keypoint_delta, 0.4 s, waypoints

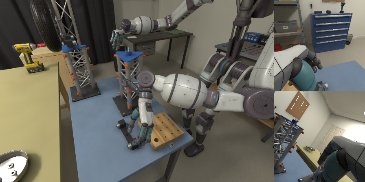R -164 306 969, -22 82 -53, -33 -58 -75, 11, tips 21 36 153, 23 81 155, 9 54 92. L -17 488 330, -43 86 -26, -46 3 89, 48, tips 21 -24 153, 33 -92 155, 9 -92 154. Base. Camera 1283, 0 60 80, 100 1 0

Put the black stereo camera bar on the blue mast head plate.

R499504507500503505497498499t500500500i500500500m500500501 L504524505499498497499503507t500500500i500500500m501500500 B500500500
